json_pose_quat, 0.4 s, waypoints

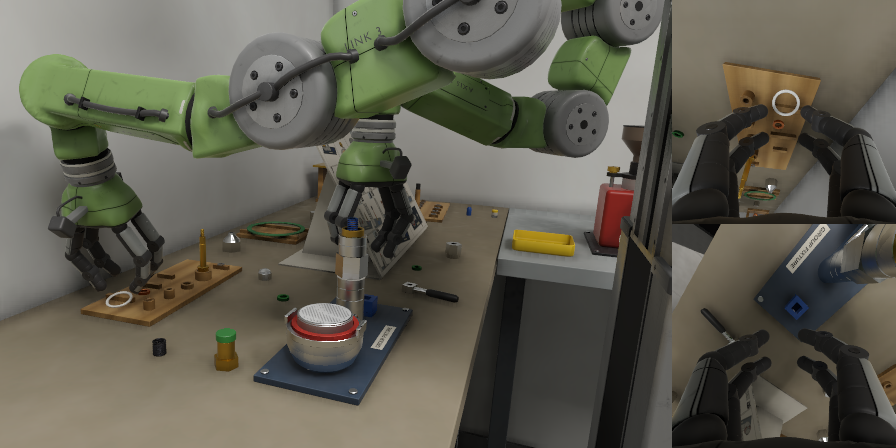R 261 -66 90, 0 0 -100, 71 71 0, 31, tips 18 -23 146, 18 24 147, -18 24 147, -18 -24 147. L 568 76 45, 1 -30 -95, 98 17 -4, 36, tips 18 26 147, 18 -26 147, -18 -26 147, -18 26 147. Base. Camera 58 625 287, 33 -92 -22, -94 -35 3
{"right": {"position": [0.261, -0.066, 0.090], "rotation": [0.000, 0.383, 0.924, 0.001], "gripper": 0.031, "thumb": [0.018, -0.023, 0.146], "index": [0.018, 0.024, 0.147], "middle": [-0.018, 0.024, 0.147], "ring": [-0.018, -0.024, 0.147]}, "left": {"position": [0.568, 0.076, 0.045], "rotation": [0.102, 0.634, 0.758, -0.113], "gripper": 0.036, "thumb": [0.018, 0.026, 0.147], "index": [0.018, -0.026, 0.147], "middle": [-0.018, -0.026, 0.147], "ring": [-0.018, 0.026, 0.147]}, "base": [0.000, 0.000, 0.000]}

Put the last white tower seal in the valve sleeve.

{"right": {"position": [0.261, -0.067, 0.090], "rotation": [-0.002, 0.383, 0.924, 0.000], "thumb": [0.018, -0.024, 0.146], "middle": [-0.018, 0.023, 0.147]}, "left": {"position": [0.568, 0.076, 0.033], "rotation": [0.108, 0.633, 0.758, -0.116], "gripper": 0.037}, "base": [-0.001, 0.000, 0.000]}
